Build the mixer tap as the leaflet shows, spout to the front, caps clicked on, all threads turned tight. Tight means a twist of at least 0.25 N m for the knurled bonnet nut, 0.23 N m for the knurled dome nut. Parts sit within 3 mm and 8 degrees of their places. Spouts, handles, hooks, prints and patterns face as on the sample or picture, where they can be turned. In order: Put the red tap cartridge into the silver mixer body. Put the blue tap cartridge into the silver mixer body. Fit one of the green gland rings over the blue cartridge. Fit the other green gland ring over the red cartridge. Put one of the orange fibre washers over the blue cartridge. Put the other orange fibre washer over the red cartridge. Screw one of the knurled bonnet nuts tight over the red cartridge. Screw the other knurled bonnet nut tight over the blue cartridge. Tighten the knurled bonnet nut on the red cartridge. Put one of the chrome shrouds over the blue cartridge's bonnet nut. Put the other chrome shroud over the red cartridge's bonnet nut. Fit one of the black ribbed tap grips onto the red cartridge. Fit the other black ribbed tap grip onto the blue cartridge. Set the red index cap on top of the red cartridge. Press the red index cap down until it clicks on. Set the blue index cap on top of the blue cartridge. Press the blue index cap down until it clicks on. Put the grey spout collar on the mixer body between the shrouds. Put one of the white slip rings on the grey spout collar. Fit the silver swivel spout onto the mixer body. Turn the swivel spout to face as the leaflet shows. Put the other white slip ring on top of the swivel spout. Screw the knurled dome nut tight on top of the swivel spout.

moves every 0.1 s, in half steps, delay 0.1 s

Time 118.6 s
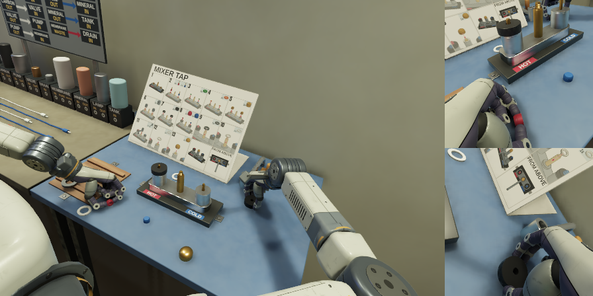C532 R543640397500600500474500597040t515518624i523574625m506573625r490540563l479539557e564587294 L437645381533588467429500429004t518468605i518440607m506457570r490460562l479461557e327571373

Rl501501498 Li501506498m500500497r500500497l500500498
R500502500r500500497l500500498 Lm500500497r500500497l500500498
Rl500500498
Rt501512498r500501497l500500498 Li501507497m500500497r500499497l500499498
hold
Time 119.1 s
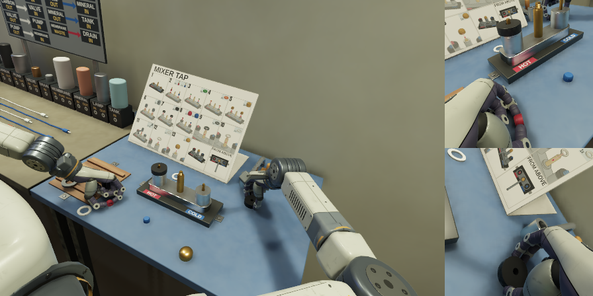C532 R543640397500600500474500597040t515518624i524573625m506572625r490540559l479540554e564587294 L437645381533588467429500429004t518468606i518440608m506456566r490460559l479460553e327571373

Rr500501498l500501498
R500494500 Lm500499498r499499499l500499498
R500480500r500501498
R491462497
R479448494l500501499 Lr500499499
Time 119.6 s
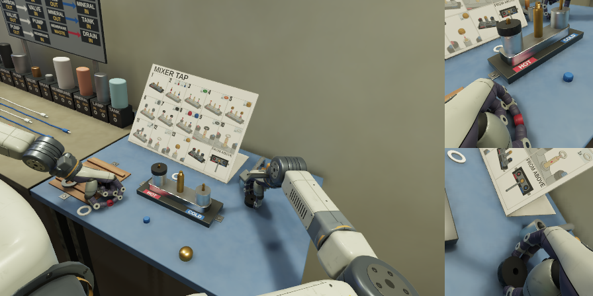C532 R542637397500600500474500597039t515518624i524573625m506572625r490542557l478541552e565586294 L437645381533588467429500429005t518468606i518440608m506455563r490458557l478459551e327571373

R459438487r499501499
R442432482e508466497
R427426478
R419424476
R412424473
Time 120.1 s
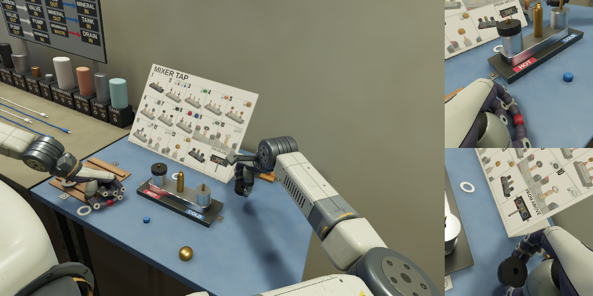C532 R528621393500600500474500597039t515518624i524573625m506572625r490542556l478542551e566579293 L437645381533588467429500429005t518468606i518440608m506455563r490458556l478459551e327571373

R408426471
R410430473
R416436474
R429448478
R444466483
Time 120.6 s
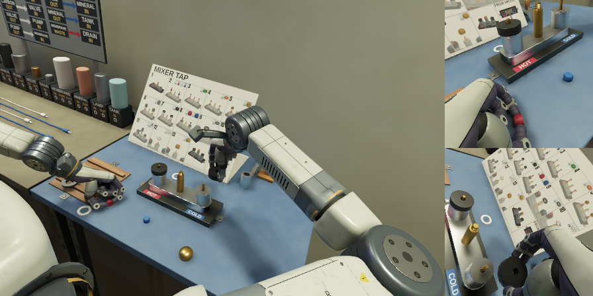C532 R508605386500600500474500597039t515518624i524573625m506572625r490542556l478542551e565573298 L437645381533588467429500429005t518468606i518440608m506455563r490458556l478459551e327571373

R466482490
R483494495
hold
hold
hold
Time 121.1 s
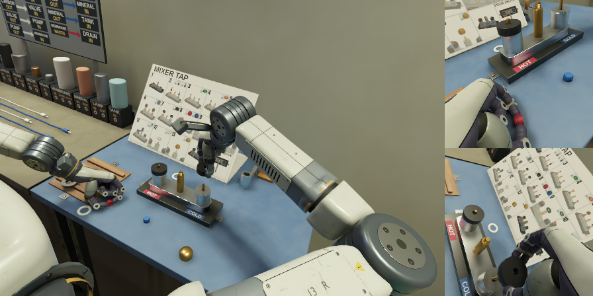C532 R503602384500600500474500597039t515518624i524573625m506572625r490542556l478542551e564571300 L437645381533588467429500429005t518468606i518440608m506455563r490458556l478459551e327571373

hold
R500516500500500498500t502520496i499490498m500490497r500500501e503500495
R500534500t503531491i498484497m499485495l501500501
R500548500t504534489i498483496m499484494
R500550502t504535489i498482496m499482494r500501500l501500500
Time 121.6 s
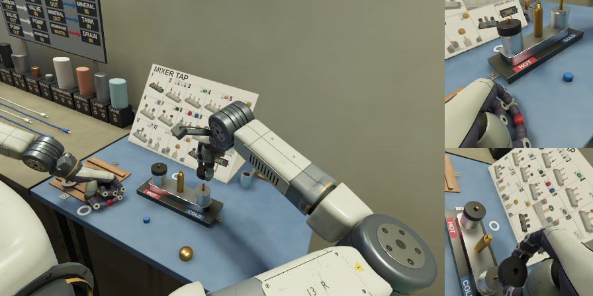C532 R503608385501600500474500597038t515519624i524573626m506572625r490542557l478542552e564573300 L437645381533588467429500429005t518468606i518440608m506455563r490458556l478459551e327571373

R500544500i498481495r500501499l500500499
R500532500
R498526500
R500526500
R500530500
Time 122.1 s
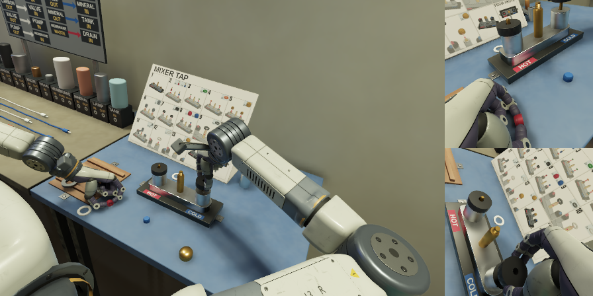C532 R503615385501600500474500597038t515519624i524572625m506571625r490543556l478542551e564577299 L437645381533588467429500429005t518468606i518440608m506455563r490458556l478459551e327571373

R500534498
R500538498
R500538500498500498500
R502532500
hold
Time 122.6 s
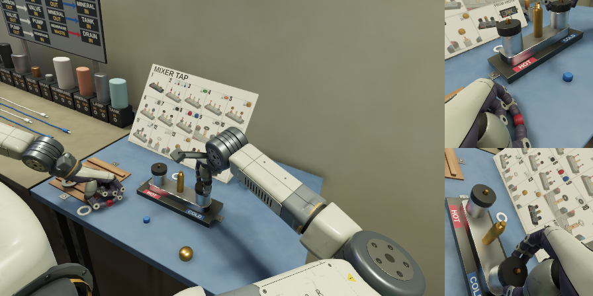C532 R503620385501600501474500597038t515519624i524572625m506571625r490543556l478542551e564579299 L437645381533588467429500429005t518468606i518440608m506455563r490458556l478459551e327571373

hold
hold
R502510500t501519496i499491498m500491497 L502486502
R502502498t500501500i500500501m500499500 L502470502502502502500
R502500500t500498500i500502500m500502500 L507458503511504506500
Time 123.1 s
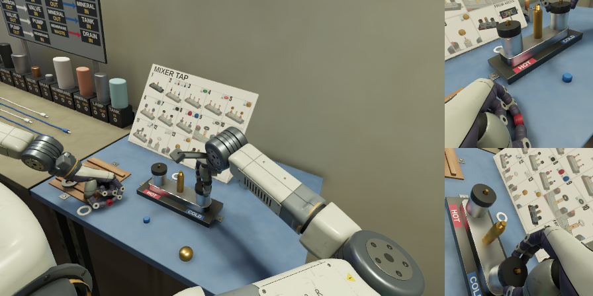C532 R503620385501600500474500597039t515518624i524573626m506572625r490543556l478542551e564579299 L437642381533588467429500429005t518468606i518440608m506455563r490458556l478459551e327570373

Rt500496500i500504500m500504500 L513456504524508512500e512478510
Rt500492500i500509500m500509500r500499502l500499501 L519456505533512517500
R500498498i500509500m500509500r500500504l501497503 L522458508536512518500
R500482500t500497500i500504500m500506500r500499504l501498505 L524462510536512520500
R502466502t500501500m500501500r500498506e501474504 L526464512536512520500
